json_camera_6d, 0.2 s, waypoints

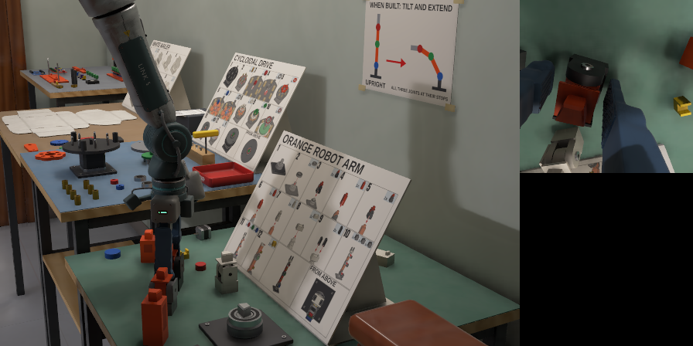R -174 175 1311, -1 96 28, 8 -28 96, 56. Base. Camera 567, 0 -96 -27
{"arm": {"position": [-0.174, 0.175, 1.311], "rotation": [-0.997, -0.028, 0.074, 0.079, -0.278, 0.957], "gripper": 0.056}, "base": [0.000, 0.000, 0.000]}

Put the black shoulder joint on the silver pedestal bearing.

{"arm": {"position": [-0.175, 0.191, 1.315], "rotation": [-0.997, -0.026, 0.074, 0.078, -0.279, 0.957], "gripper": 0.056}, "base": [0.000, 0.000, 0.000]}
